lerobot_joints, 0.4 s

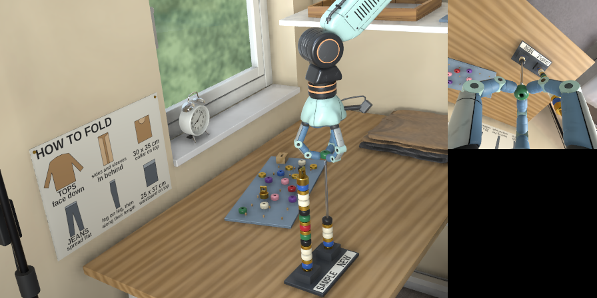R joints -48 16 109 -7 51 -40, 293 330 262, -1 -1 -100, -5 100 -1, 18, tips 0 -18 132, 14 8 132, -15 8 132. Torso joints 283. Base. Camera -259 1373 817, 57 -72 -40, -80 -59 -10
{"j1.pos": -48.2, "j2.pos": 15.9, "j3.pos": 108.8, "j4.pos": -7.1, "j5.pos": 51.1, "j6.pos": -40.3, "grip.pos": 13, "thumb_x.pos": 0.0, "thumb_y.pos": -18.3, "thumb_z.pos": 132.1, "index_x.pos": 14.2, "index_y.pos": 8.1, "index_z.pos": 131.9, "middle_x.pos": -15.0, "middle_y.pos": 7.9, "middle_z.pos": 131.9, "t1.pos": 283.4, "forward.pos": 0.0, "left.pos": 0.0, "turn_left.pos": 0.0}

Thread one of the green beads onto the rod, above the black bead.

{"j1.pos": -48.0, "j2.pos": 17.2, "j3.pos": 109.7, "j4.pos": -7.3, "j5.pos": 48.7, "j6.pos": -40.2, "grip.pos": 3, "thumb_x.pos": 0.0, "thumb_y.pos": -15.7, "thumb_z.pos": 130.8, "index_x.pos": 9.7, "index_y.pos": 4.7, "index_z.pos": 128.9, "middle_x.pos": -9.9, "middle_y.pos": 4.6, "middle_z.pos": 128.9, "t1.pos": 283.4, "forward.pos": -0.1, "left.pos": 0.1, "turn_left.pos": 0.0}
